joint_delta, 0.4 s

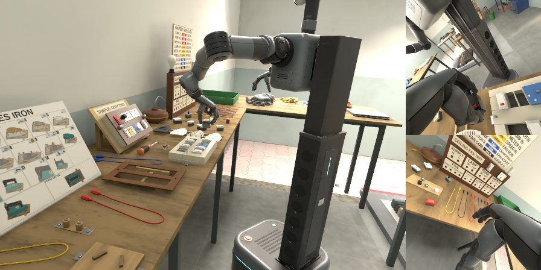R joints 9 40 0 121 45 -84 5, 540 -302 231, -2 0 -100, 94 34 -2, 96, tips 17 -13 122, 29 106 123, 6 107 125, -18 107 121. L joints -19 92 -5 122 118 -74 -105, 304 352 128, 1 -1 -100, 51 86 0, 40, tips 17 -15 124, 26 -72 125, 6 -71 125, -13 -42 57. Torso joints 760. Base. Camera -713 1159 463, 76 -58 -30, -60 -80 6

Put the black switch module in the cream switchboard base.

R500500500499500500500500t500500500i500500500m500500500r500500500 L445512468497423441302485t502480497i499510498m500510497r500500500 B500500500
